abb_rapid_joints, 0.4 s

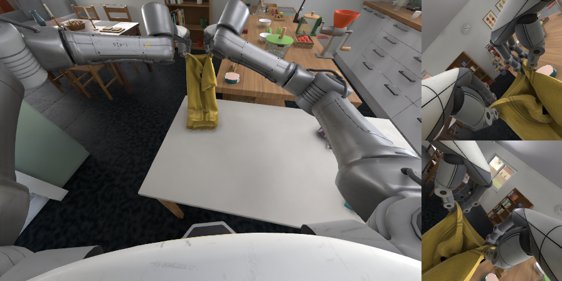R joints 72 36 -51 90 35 -67 43, 829 -69 1137, 37 0 -93, 87 34 35, 0, tips 18 46 133, 26 60 136, 7 60 136, -11 54 131. L joints 94 45 -88 91 43 -49 68, 827 49 1136, 37 0 -93, -87 35 -35, 0, tips 18 -47 132, 24 -61 135, 6 -59 135, -11 -57 131. Torso joints 722. Base. Camera 131 -6 1412, 60 -5 -80, -9 -100 0
T_ROB_R: MoveAbsJ [72.3,36.2,-51.4,89.8,34.9,-66.9,43.2], vmax, fine, tool0;
T_ROB_R: g_MoveTo 0.0;
T_ROB_R: Set_thumb [18.0,46.5,133.0];
T_ROB_R: Set_index [25.9,60.1,135.9];
T_ROB_R: Set_middle [6.9,60.1,135.7];
T_ROB_R: Set_ring [-11.2,54.0,131.5];
T_ROB_L: MoveAbsJ [93.6,45.1,-87.8,91.1,43.2,-49.1,68.1], vmax, fine, tool0;
T_ROB_L: g_MoveTo 0.0;
T_ROB_L: Set_thumb [18.2,-47.1,132.0];
T_ROB_L: Set_index [24.1,-61.4,135.0];
T_ROB_L: Set_middle [5.7,-59.4,134.6];
T_ROB_L: Set_ring [-11.5,-56.5,131.3];
Set_torso [721.6];
Set_base [0.0,0.0,0.0];

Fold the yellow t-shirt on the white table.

T_ROB_R: MoveAbsJ [71.6,33.9,-52.3,83.8,33.7,-62.4,41.5], vmax, fine, tool0;
T_ROB_R: Set_thumb [19.0,62.9,125.9];
T_ROB_R: Set_index [22.8,47.7,130.8];
T_ROB_R: Set_middle [6.2,53.6,132.8];
T_ROB_R: Set_ring [-11.1,54.4,131.3];
T_ROB_L: MoveAbsJ [91.1,42.1,-87.9,85.2,41.6,-46.1,67.1], vmax, fine, tool0;
T_ROB_L: Set_thumb [19.1,-60.5,126.4];
T_ROB_L: Set_index [22.6,-50.5,130.8];
T_ROB_L: Set_middle [6.0,-55.8,132.5];
T_ROB_L: Set_ring [-11.5,-56.9,131.3];
Set_base [0.1,0.1,0.0];
